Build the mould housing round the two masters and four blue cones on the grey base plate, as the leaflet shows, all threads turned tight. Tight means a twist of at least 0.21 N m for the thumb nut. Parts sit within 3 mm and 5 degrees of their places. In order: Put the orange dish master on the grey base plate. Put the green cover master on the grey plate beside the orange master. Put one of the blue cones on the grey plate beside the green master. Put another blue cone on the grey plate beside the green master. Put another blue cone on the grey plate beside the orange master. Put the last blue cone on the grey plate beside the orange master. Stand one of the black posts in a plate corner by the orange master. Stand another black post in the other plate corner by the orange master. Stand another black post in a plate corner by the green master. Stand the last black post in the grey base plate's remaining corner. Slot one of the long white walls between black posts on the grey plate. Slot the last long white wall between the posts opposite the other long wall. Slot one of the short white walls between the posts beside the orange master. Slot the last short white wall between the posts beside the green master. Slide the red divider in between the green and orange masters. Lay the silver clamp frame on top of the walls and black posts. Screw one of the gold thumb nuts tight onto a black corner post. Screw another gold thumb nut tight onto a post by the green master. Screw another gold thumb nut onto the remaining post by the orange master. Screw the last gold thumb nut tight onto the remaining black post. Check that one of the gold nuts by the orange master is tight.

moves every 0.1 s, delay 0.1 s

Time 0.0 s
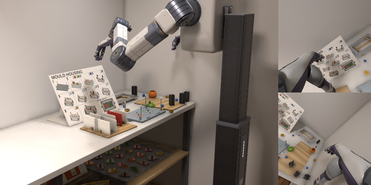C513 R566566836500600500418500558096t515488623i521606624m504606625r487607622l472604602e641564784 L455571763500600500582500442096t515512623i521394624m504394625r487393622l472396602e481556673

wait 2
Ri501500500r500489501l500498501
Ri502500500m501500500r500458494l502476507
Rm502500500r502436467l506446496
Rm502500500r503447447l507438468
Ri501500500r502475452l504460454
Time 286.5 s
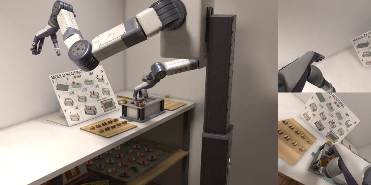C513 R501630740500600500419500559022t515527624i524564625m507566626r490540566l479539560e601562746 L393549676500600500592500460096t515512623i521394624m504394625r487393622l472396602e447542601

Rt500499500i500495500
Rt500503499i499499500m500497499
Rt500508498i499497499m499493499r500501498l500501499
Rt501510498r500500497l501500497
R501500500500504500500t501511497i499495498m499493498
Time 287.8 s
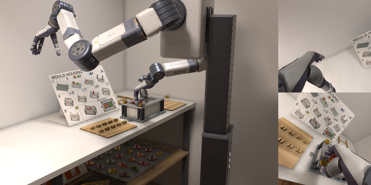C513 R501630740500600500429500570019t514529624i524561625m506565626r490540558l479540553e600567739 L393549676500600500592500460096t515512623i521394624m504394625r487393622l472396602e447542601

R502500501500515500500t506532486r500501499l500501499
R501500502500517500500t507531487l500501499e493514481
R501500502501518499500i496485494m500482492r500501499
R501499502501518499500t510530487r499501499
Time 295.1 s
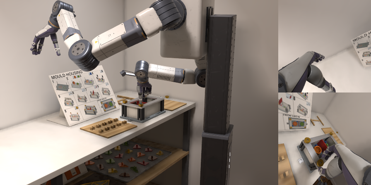C513 R502625740500600500513500599032t515523624i524570625m506570625r490540566l479539559e582584711 L393549676500600500592500460096t515512623i521394624m504394625r487393622l472396602e447541601

hold
R500489500
R500479500
R500475500
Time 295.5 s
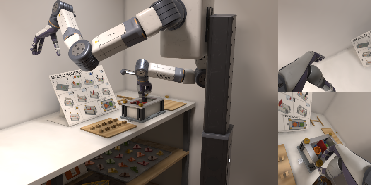C513 R502620740500600500513500599032t515523624i524570625m506570625r490540566l479539559e582584711 L393549676500600500592500460096t515512623i521394624m504394625r487393622l472396602e447541601

R501479500
R501488500
R500496500
hold
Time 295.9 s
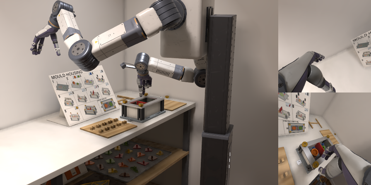C513 R502615740500600500513500599032t515523624i524570625m506570625r490540566l479539559e581584712 L393549676500600500592500460096t515512623i521394624m504394625r487393622l472396602e447541601

hold
R500500500
hold
B500497500
B497487500
B493473500
B489459501
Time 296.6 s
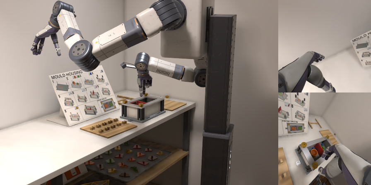C513 R504614743501600501513499599032t515523624i524570625m506570625r490540566l479539559e584584716 L395550679500600500592500460096t515512623i521394624m504394625r487393622l472396602e450541606

B487449501
B486443501
B484440501
B484442501
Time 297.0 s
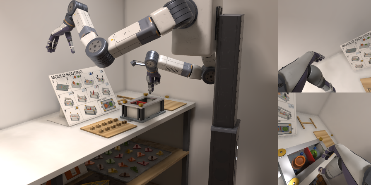C513 R519615764500600500512500599032t515523624i524570625m506570625r490540566l479539559e597584736 L410549700500600500592500460096t515512623i521394624m504394625r487393622l472396602e464541625

B487448501
B490458500
B492469500
B495483500
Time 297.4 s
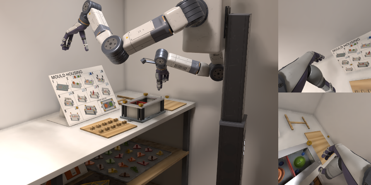C513 R531615781500600499512501599032t515523624i524570625m506570625r490540566l479539559e609584752 L422549717500600499592500460096t515512623i521394624m504394625r487393622l472396602e475541641

hold
hold
hold
hold
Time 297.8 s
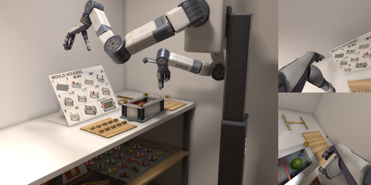C513 R531614780500600500512500599032t515523624i524570625m506570625r490540566l479539559e609584753 L422549716500600500592500460096t515512623i521394624m504394625r487393622l472396602e476541642

hold
hold
hold
hold
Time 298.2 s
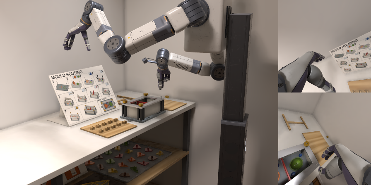C513 R531615781500600500512500599032t515523624i524570625m506570625r490540566l479539559e609584753 L422549717500600500592500460096t515512623i521394624m504394625r487393622l472396602e476541642

hold
hold
Ri500501500
Rt499496501i499506502m500496498
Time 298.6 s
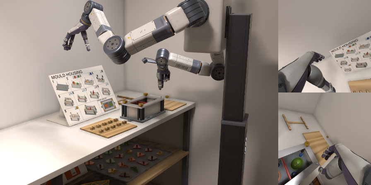C513 R531615781500600500512500599032t515523624i524570625m506570625r490540566l479539559e609584753 L422549717500600500592500460096t515512623i521394624m504394625r487393622l472396602e476541642

Rt499486502i497517503m499483486
Rt500478501i496524501m499476470
Rt501471498i494527497m500478456
Rt501478497i495517497
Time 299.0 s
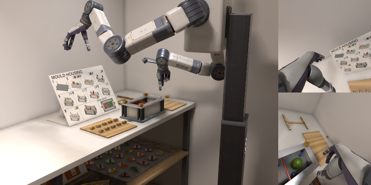C513 R531615781500600500512500599052t515503626i520594627m505546596r490540566l479539559e609584753 L422549717500600500592500460096t515512623i521394624m504394625r487393622l472396602e476541642

Rt500486498i495508498
Rt500494499i498504499m500499494
Rt500497499i499503499m500501496
hold
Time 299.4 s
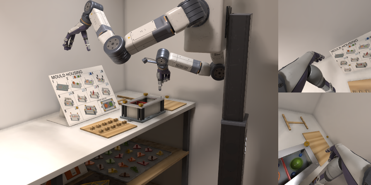C513 R531615781500600500512500599070t515488623i516604624m506543576r490540566l479539559e609584753 L422549717500600500592500460096t515512623i521394624m504394625r487393622l472396602e476541642

hold
R501504512501496497500t500508502i500494502
R503509526503490493500t500516502i500489502
R505514541505485489500i500488501
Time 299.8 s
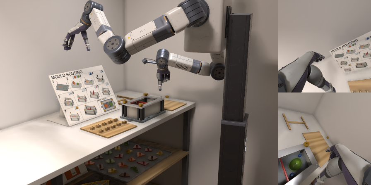C513 R532616786505600502506498600063t515494624i516600626m506544575r490540566l479539559e610583757 L422549716500600500592500460096t515512623i521394624m504394625r487393622l472396602e476541642

R506517550506482487500i500489500e509486541
R507519556507479485500i500490499e510482545
R507520557507478485500i500488500e509480543
R508520557507478485500t499500498i499488500e507479539
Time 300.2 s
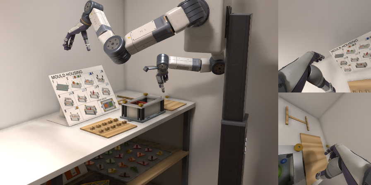C513 R535624809523596515476490597045t516505625i516585625m506544575r490540566l479539559e614577774 L422549717500600500592500460096t515512623i521394624m504394625r487393622l472396602e476541642

R508520556507479485500t499507499i499489500e505479536
R508520556507478484500t500510500i500495500e503479533
R508520556507478485500t500510500i500496500e500480530
R508521557507478485500t500510500e498480527
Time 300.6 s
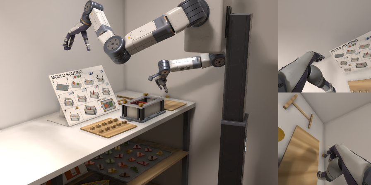C513 R539632833537587534446491583032t515513625i515576625m506544575r490540566l479539559e615568788 L422549717500600500592500460096t515512623i521394624m504394625r487393622l472396602e476542642

R508521556507479485500t500501500i500494500m500500499r500500499e495482524
R508520554507479486500t500502500i500499500r500501500
R508520549506480487500t500502499i500497499
R506521534504486491500t500503500i500502500
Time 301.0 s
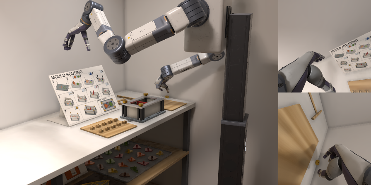C513 R543640856541574553423498563026t515517625i515573625m506543574r490541566l479539559e611562797 L422549717500600500592500460096t515512623i521394624m504394625r487393622l472396602e476541642

R503520518502492495500m500500501
R500514505t500501500r500499500
R500505500501499500500
hold
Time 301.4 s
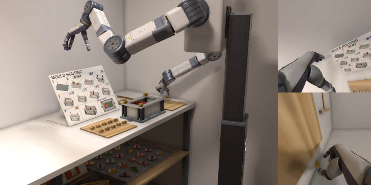C513 R543645862541571558418500558025t515519624i515574626m506543575r490540566l479539559e608563797 L422549717500600500592500460096t515512623i521394624m504394625r487393622l472396602e476541642

hold
R504508506
R508516512
R510518514
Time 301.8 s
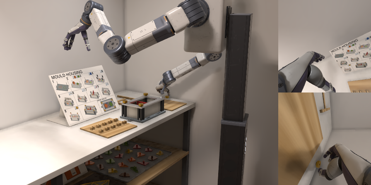C513 R545648864541571558418500558025t515519624i515574626m506543575r490540566l479539559e607564796 L422549717500600500592500460096t515512623i521394624m504394625r487393622l472396602e476541642

R508515511t500505500i500495500
R505508507
R502503503i500495500
Rt500504500i500495500
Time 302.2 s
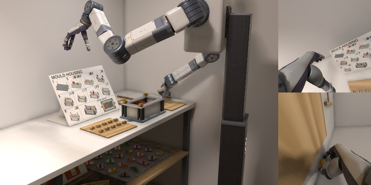C513 R547652867541571558418500558018t515524624i515570626m506543575r490540566l479539559e605565795 L422549717500600500592500460096t515512623i521394624m504394625r487393622l472396602e476541642

Rt500504500i500495500
Ri500494500
Rt500504500i500494500
Rt500501500i500499500
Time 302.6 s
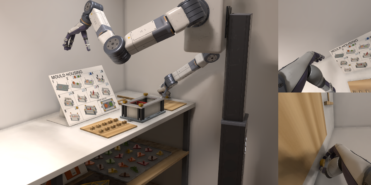C513 R547652867541571558418500558013t515527624i515566626m506543575r490540566l479539559e605565795 L422549717500600500592500460096t515512623i521394624m504394625r487393622l472396602e476541642

Rt500504499i500495498m500500499
Rt501509498i501490497m500500497r500500497l500501498
Rt501513497i502486496l501500497
Ri502488497m500500497r500500497l501501497
